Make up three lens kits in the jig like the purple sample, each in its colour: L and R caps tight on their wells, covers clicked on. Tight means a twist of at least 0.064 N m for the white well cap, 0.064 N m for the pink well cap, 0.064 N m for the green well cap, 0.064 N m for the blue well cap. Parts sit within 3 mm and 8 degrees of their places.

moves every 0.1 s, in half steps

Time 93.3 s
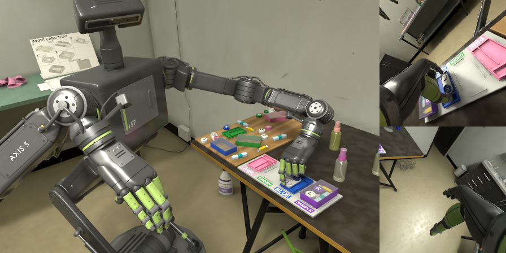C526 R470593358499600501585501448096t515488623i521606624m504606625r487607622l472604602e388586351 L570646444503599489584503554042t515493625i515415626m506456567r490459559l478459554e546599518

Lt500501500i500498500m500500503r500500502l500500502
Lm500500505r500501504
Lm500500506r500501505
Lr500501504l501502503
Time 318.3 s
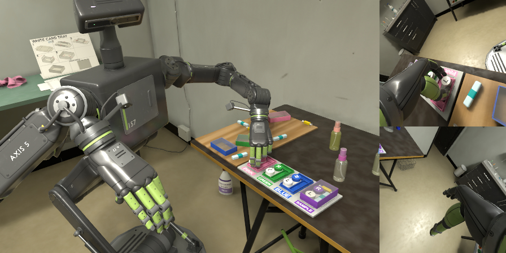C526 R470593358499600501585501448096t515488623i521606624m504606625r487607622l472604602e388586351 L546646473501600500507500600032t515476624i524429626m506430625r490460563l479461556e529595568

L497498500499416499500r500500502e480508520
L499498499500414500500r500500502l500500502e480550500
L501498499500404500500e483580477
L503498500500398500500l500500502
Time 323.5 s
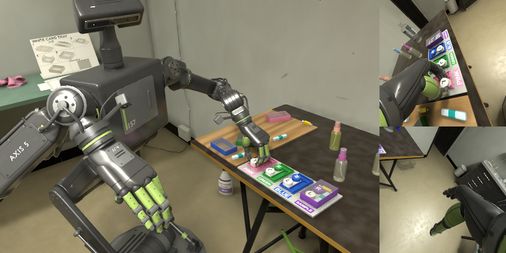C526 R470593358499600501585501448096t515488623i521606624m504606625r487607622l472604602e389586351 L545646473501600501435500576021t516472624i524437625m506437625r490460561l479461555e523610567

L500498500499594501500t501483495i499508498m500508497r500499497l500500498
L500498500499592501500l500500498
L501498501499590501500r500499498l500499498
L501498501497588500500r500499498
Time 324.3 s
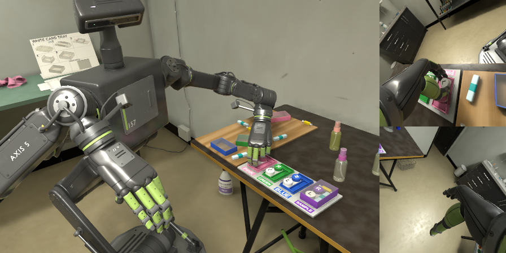C526 R470593358499600501585501448096t515488623i521606624m504606625r487607622l472604602e389586351 L545646473500600500534500594022t516473624i525437625m506437625r490459558l478460552e528605563

Lt500504500i500493500m500493500
Lt499505500i499493500m500493500r500501504l501501502
Lt499502500i499496500m500496500l501502503
Ll500500505
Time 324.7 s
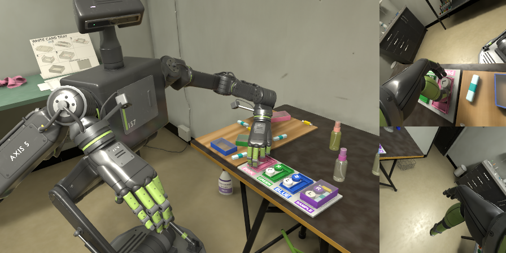C526 R470593358499600501585501448096t515488623i521606624m504606625r487607622l472604602e389586351 L545646473500600500534500594034t515478624i524429625m506429625r490460561l479462555e528605563

L500498500501492499500r500500502
L501498501501462499500r500500502l500499503
L500496503500430500500r500500502
L499496501499414499500r500500502e472500534
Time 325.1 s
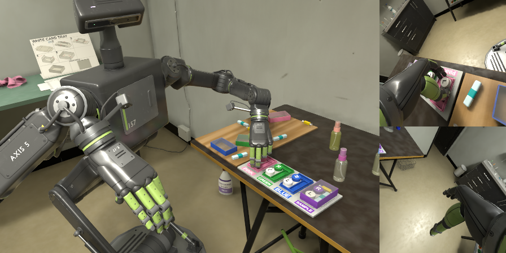C526 R470593358499600501585501448096t515488623i521606624m504606625r487607622l472604602e389586351 L545646473501600501508499600034t515478624i523429625m506429625r490460564l478461559e526603567

L497496500499410499500r500500502e472524517
L500498500500406500500l500500501
L503498500500400500500
L501500499499400499500
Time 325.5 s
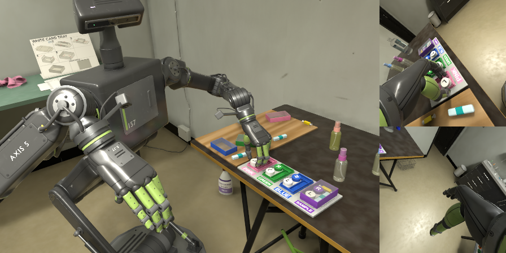C526 R470593358499600501585501448096t515488623i521606624m504606625r487607622l472604602e389586351 L545646473500600500442500582034t515478624i523429625m506429625r490460566l478461560e522610568

L500500500499406499500
L501500501501426499500t500496500i500504500m500505500
L501500501503460500500
Lt500496500i500505500m500505500
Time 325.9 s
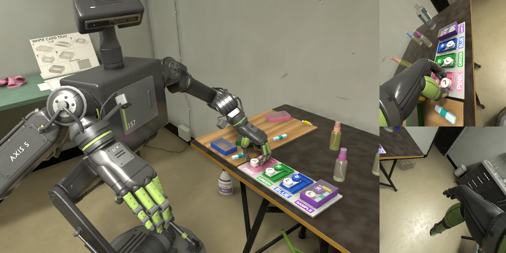C526 R470593358499600501585501448096t515488623i521606624m504606625r487607622l472604602e389586351 L546646473501600499409501542028t515475624i523432625m506432625r490460566l478461560e522622557

Lt500496500i500505500m500505500
L500500500500500500500i500505500m500505500
Lt500501500i501500500m500502500
Lt500494499i500502499m500502499l501500499
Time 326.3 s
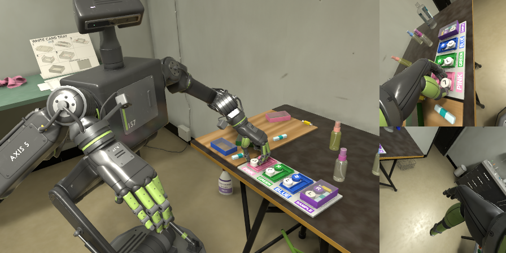C526 R470593358499600501585501448096t515488623i521606624m504606625r487607622l472604602e389586351 L546646473501600500409501541024t515475624i524435626m506436626r490460566l478461560e522622556

Lt501487497i499504499m500504498r500500497l501500497
Lt501486497i499506499
Lt501489497r500500497l501500497
L501500501500514500500t501489497i499507498m500506498r500500497l501500497
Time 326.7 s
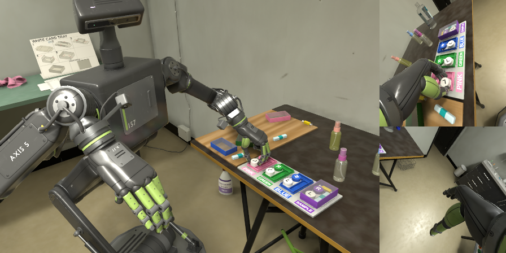C526 R470593358499600501585501448096t515488623i521606624m504606625r487607622l472604602e389586351 L546646473501600500409501541021t515472624i524435626m506436625r491460563l479461557e522622556

L500500500500546500500i499507498
L499500501500574500500t501488497r500500497l500500498
L500500503500592500500t501486497i499508498m500507498r500500497l500500498
L500500503499598501500t501484495m500507497
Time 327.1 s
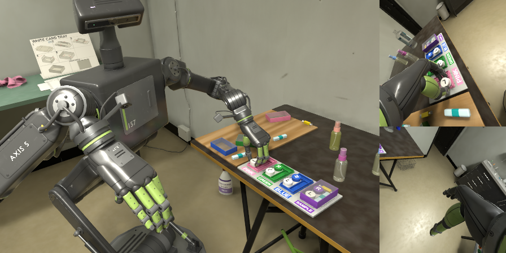C526 R470593358499600501585501448096t515488623i521606624m504606625r487607622l472604602e389586351 L545646473501600501439500579021t515472624i524436625m506437625r491460559l479461554e522611567

L500498500499596501500t501483495i498509497m500507497r499499498l500499498
L500500500499594501500
L500500500499592501500
L500498500499590501500r500499499l500499499
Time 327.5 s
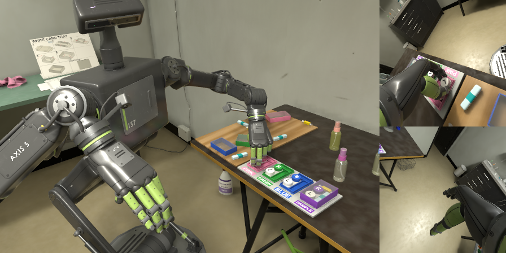C526 R470593358499600501585501448096t515488623i521606624m504606625r487607622l472604602e389586351 L545646473501600501503499600020t516472624i524436625m506437625r490460558l479460552e525604568

L499498499499568501500
L500498500500534500500
L499498501t500483495r500499499l500499499
hold
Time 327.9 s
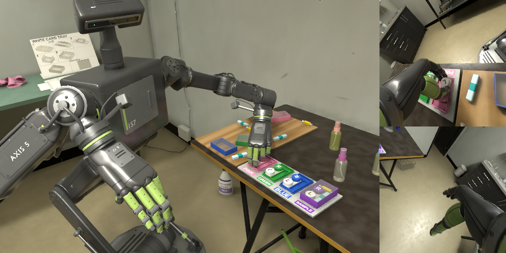C526 R470593358499600501585501448096t515488623i521606624m504606625r487607622l472604602e389586351 L545646473501600500534499594020t516472624i524436625m506437625r490459556l478459551e528607563

hold
Lt500483495r499498499
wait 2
Lt500491498i500504499m500504499r500501500
Lt501500500i500501500m500501500
Lt500502500i500498500m500498500
Lt500504500i500496500m500496500
Lt499504500i500494500m500493500r500501502l500501501
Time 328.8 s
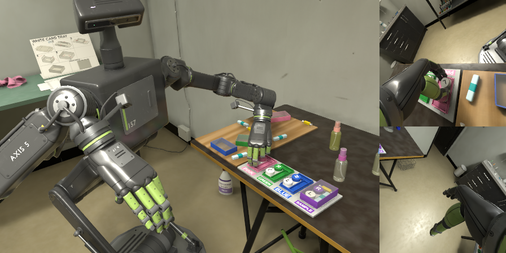C526 R470593358499600501585501448096t515488623i521606624m504606625r487607622l472604602e389586351 L545646473501600500533499594024t516474624i524434625m506436625r490458556l478458551e528607563

Lt499504500m500493500r500501503l501502505
Lt499501500m500496500r500501507l500501504
Lr500501506l501502504
L499498501499482499500l501501505
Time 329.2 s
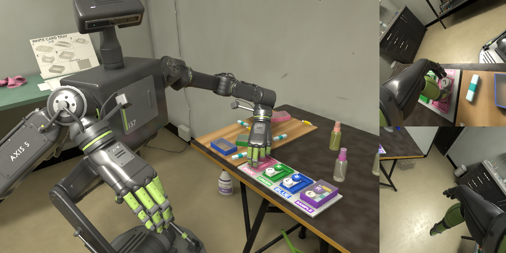C526 R470593358499600501585501448096t515488623i521606624m504606625r487607622l472604602e389586351 L545646473501600500533499594034t515478624i524429625m507429625r490460562l478460555e528607563

L497498503499448499500r500501503
L496496504500422500500r500500502
L497496503500410500500r500500502e475494531
L499498501500406500500
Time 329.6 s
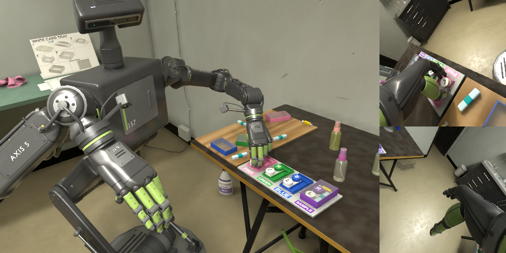C526 R470593358499600501585501448096t515488623i521606624m504606625r487607622l472604602e389586351 L545646473501600501493499600033t515477624i524429625m507429625r490460565l479461559e524604570

L499500501500404500500
L501498501499402499500
L501498501499402499500
L500500500499408499500t500497500i500503500m500502500
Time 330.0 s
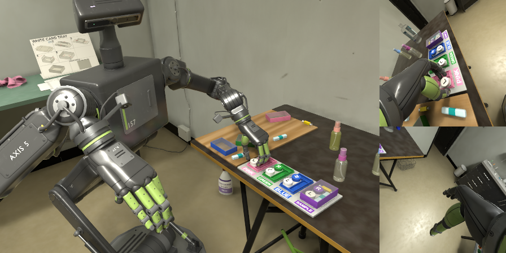C526 R470593358499600501585501448096t515488623i521606624m504606625r487607622l472604602e388586351 L545646474501600500424501565033t515477624i524429625m507429625r490460566l479461559e522613565

L500500500500436500500t500495500i500505500m500505500
Lt500495500i500506500
L501500501503494500500t500495500i500506500m500505500
Lt500495500i500501500m500505500
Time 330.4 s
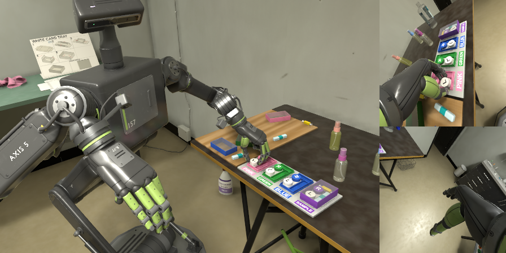C526 R470593358499600501585501448096t515488623i521606624m504606625r487607622l472604602e388586351 L545646473501600499408501540024t515473625i524434626m507433625r490460566l479461559e522621558

Lt500498500i499502500m500501500
Lt501490497i499507498m500504498r500499499l500500499
Lt501484495i498510497m499507497r500500497l500500497
L499500501500502500500l501500497
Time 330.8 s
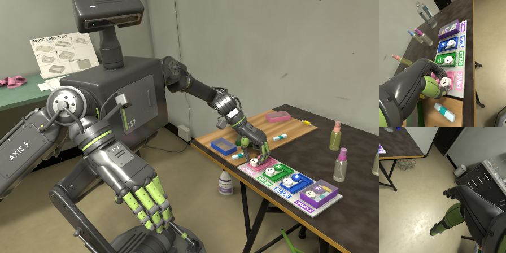C526 R470593358499600501585501448096t515488623i521606624m504606625r487607622l472604602e388586351 L545646473501600500408501540022t515471624i524434626m506434625r490460564l479461558e522621557

L499500501500524500500t501484495i498510497m499508497r500500497
L501500501500556500500i499511497r500500497l501499497
L501500501500584500500t501483495m500509497
L500500500500600503500t502481494i498513497m500509497r500500497
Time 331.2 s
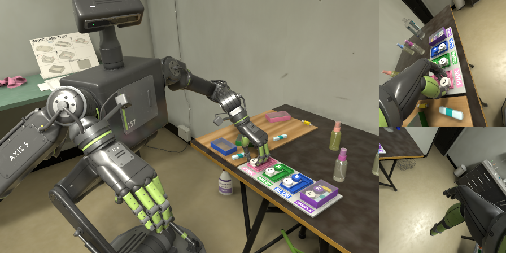C526 R470593358499600501585501448096t515488623i521606624m504606625r487607622l472604602e388586351 L545646473501600501429500570021t515470624i524435626m506435625r490460561l479460554e522612566

L500500500499602501500t502478493i498514496m500511496r500499497l500500498
L500500500497596500500l500500498
L499500501499590501500r500499498l500499498
L500500500499586501500m500510496r500499498
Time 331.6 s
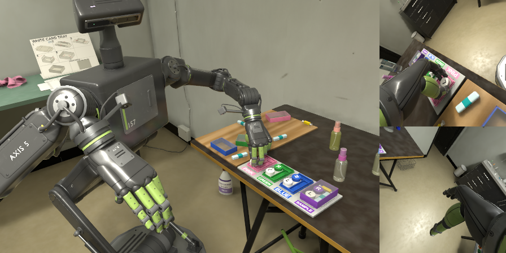C526 R470593358499600501585501448096t515488623i521606624m504606625r487607622l472604602e388586351 L545646473502600501492499600020t515470624i525436626m506435625r490459558l479460552e525603569

L499500499499576501500
L499498499499546501500
Li497512496r499499499l500499499
hold
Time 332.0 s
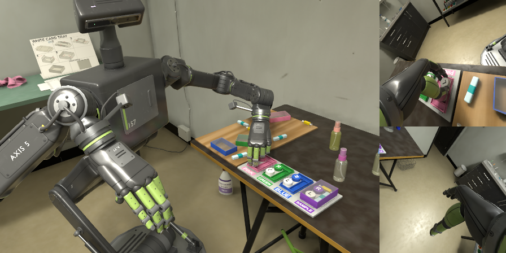C526 R470593358499600501585501448096t515488623i521606624m504606625r487607622l472604602e388586351 L545646473501600500528500596020t514471624i525436626m506436625r490459557l479459552e527605565

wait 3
Lt502484495i499509497m500507497r500499500
Lt501495499i500503499m500502499r500499500
Lt500501500i500499500m500499500r500501500
Lt500503500i499496500m500496500r500501500
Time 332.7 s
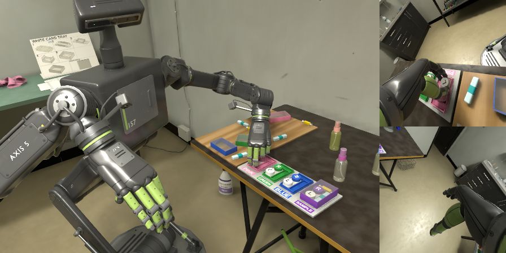C526 R470593358499600501585501448096t515488623i521606624m504606625r487607622l472604602e388586351 L545646473501600500527500596023t514473625i524435626m506435625r490457556l478458551e527605565

Lt500505500i499494500m500494500
Lt501505500i500493500m500493501r500501502l500501501
Lt501503500i500496500m500497501r500501506l501502505
Li500499500r500501505l500502504
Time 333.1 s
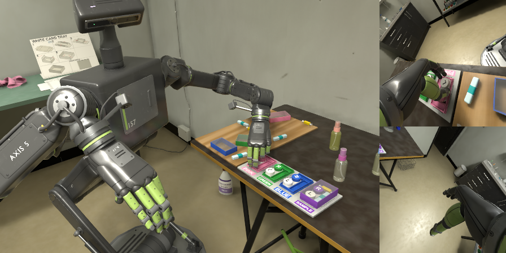C526 R470593358499600501585501448096t515488623i521606624m504606625r487607622l472604602e388586351 L545646473501600500527500596034t515478625i524428626m506428626r490459558l478459552e527605565

L501500501500494500500m501501500l501502504
L506498503500468500500r500500502l500501505
L507496504500440500500r500500502
L504496504501422499500r500500502
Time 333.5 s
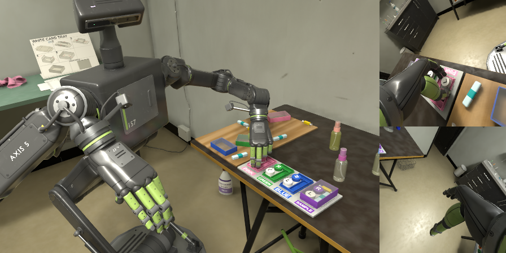C526 R470593358499600501585501448096t515488623i521606624m504606625r487607622l472604602e388586351 L546646473501600500505500600034t515478625i524429626m507429626r490460563l478461559e526603568

L500498503501416499500r500500502
L499500501499418499500r500500502
L499500501499428499500t500495500i500506500m500506500r500500502
L500500500499454499500
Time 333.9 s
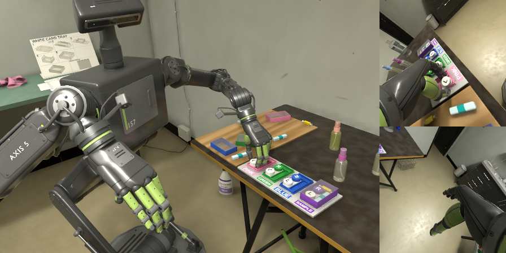C526 R470593358499600501585501448096t515488623i521606624m504606625r487607622l472604602e388586351 L546646474501600500449500586032t515477625i524430626m507430626r490460565l478461559e523604570

Lt500495500i500506500m500506500r500500501
Lt500495500i500506500m500506500
Lt500500499i500501500m500506500
Lt500498499i500503499m500502499
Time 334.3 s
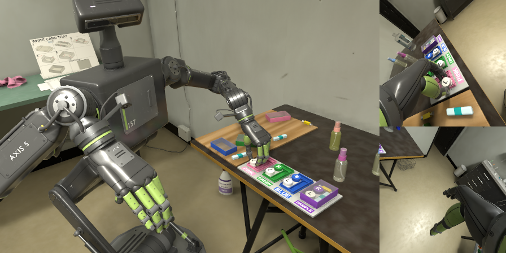C526 R470593358499600501585501448096t515488623i521606624m504606625r487607622l472604602e388586351 L546646473502600500443501582023t515473625i524434626m507436626r490460566l478461560e523605570

Lt501489497i499507498m499505497r500500499l501500499
Lt502481495i498511497m499509496r500500497l501500497
L500500503500506503500t502476493i498513496m499512495
L499500501501536501500r500500497e507472510
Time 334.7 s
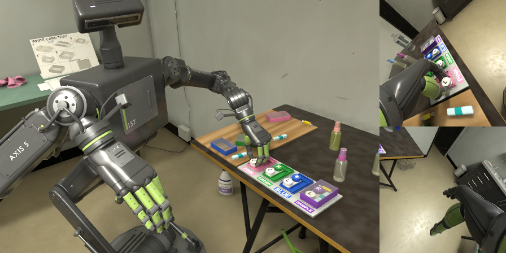C526 R470593358499600501585501448096t515488623i521606624m504606625r487607622l472604602e388586351 L546646473501600500447501585020t514471624i524435626m506436626r490460563l479461557e523605570

L499500501501568501500t503479493i498513496r500500497l501499497
L501500501500586500500i498514495
L499500501499590501500i498517494m500508496r500500497
L494500500499580501500i498519494r500499497l500500498
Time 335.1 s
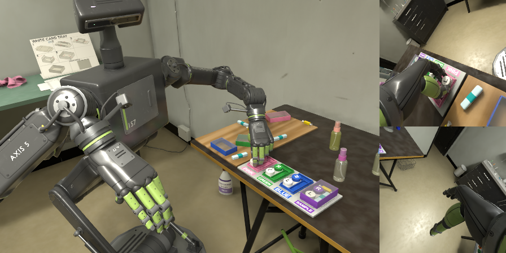C526 R470593358499600501585501448096t515488623i521606624m504606625r487607622l472604602e388586351 L547646473501600500504500600018t520470624i524433626m506441624r490460560l479460554e526600569

L494500500499548501500t497480493m500505498l500500498
hold
Lt492478492i498517495m500503499r500499498l500499498
Lt491478492
hold
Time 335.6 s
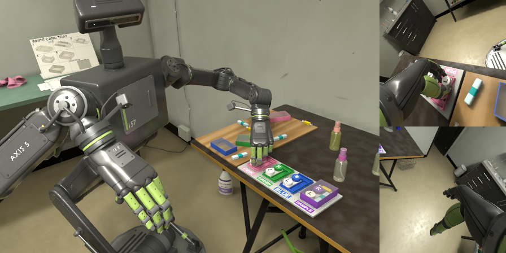C526 R470593358499600501585501448096t515488623i521606624m504606625r487607622l472604602e388586351 L547646473501600500516500599019t522471624i523433626m505442624r490458557l479459551e527601567

L493500501500504500500t489478492i499517495m501502499r499499499l500499499
hold
hold
Lt493486496i499511497m501502500
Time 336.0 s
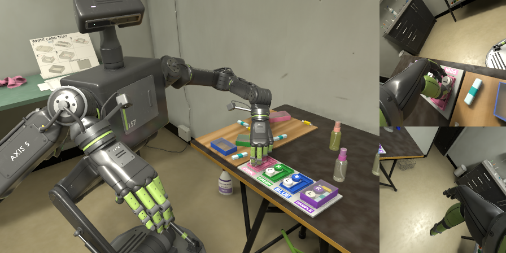C526 R470593358499600501585501448096t515488623i521606624m504606625r487607622l472604602e388586351 L546646473501600499516500599019t522471624i524433626m505441624r490458556l478458551e527601567

Lt498497499i499503499m500501500
Lt500502500i499498500m500499500
L494500503t500503500i499496500m500496500
Lt500506500i500494500m500491500r500501501l500501501
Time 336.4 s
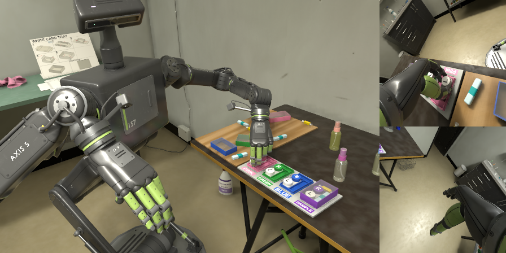C526 R470593358499600501585501448096t515488623i521606624m504606625r487607622l472604602e388586351 L546646473501600500517500598024t521474624i523430626m505439623r490458556l478458551e527601567

L496500501t497505500m500488501r500501504l500501503
Lt496503500i500499500m501488502l500501503
Lt495501500i500502499m501494501r500501507l501501506
L500498500500490500500i500502500m501499501l501501504
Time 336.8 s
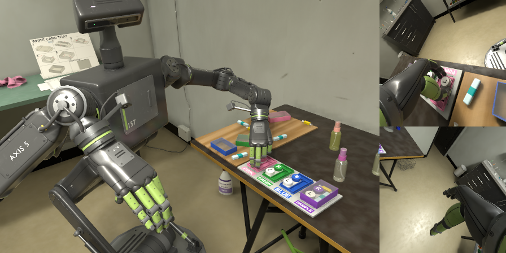C526 R470593358499600501585501448096t515488623i521606624m504606625r487607622l472604602e388586351 L546647473501600500517500599035t517478624i523428625m506427625r490459562l478460556e527602567

L499496499500462500500t498500500m500502500r500501505l500500503
L497496497500436500500r500500502l500500502
L497496497500422500500m500501500r500500502
L497498500500418500500
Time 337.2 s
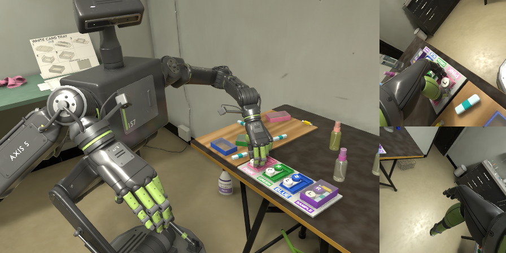C526 R470593358499600501585501448096t515488623i521606624m504606625r487607622l472604602e388586351 L545646473501600500478500598034t516478624i524429626m506429625r490460565l478460558e525600570

L500500500500420500500l501500501
L503500500499434499500t499495500i500507500m500505500l501501501
L503498500499462499500
Li500507500m500505500
